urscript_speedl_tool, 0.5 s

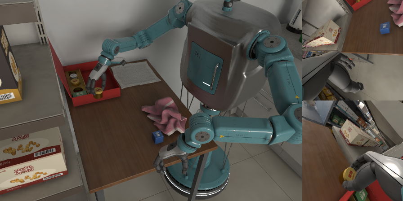R -237 710 936, -6 100 -8, -63 -10 -77, 41, tips 16 17 125, 21 73 125, 4 73 125. L 104 695 476, 19 97 -17, 95 -23 -23, 56, tips 15 -11 124, 21 -82 126, 4 -82 126. Base. Camera 827, 3 63 77, 100 -4 0

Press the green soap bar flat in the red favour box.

speedl(in_tool([-0.236, -0.029, -0.002, -0.09, 0.03, -0.19]), a=5) # right
rq_move(185) # right
set_thumb([-0.002, 0.000, 0.000]) # right
set_index([0.000, 0.000, 0.000]) # right
set_middle([0.000, 0.000, 0.000]) # right
speedl(in_tool([0.000, 0.000, 0.000, 0.00, 0.00, 0.00]), a=5) # left
rq_move(105) # left
set_thumb([0.000, 0.000, 0.000]) # left
set_index([0.000, 0.000, 0.000]) # left
set_middle([0.000, 0.000, 0.000]) # left
set_base([0.000, 0.000, 0.000])
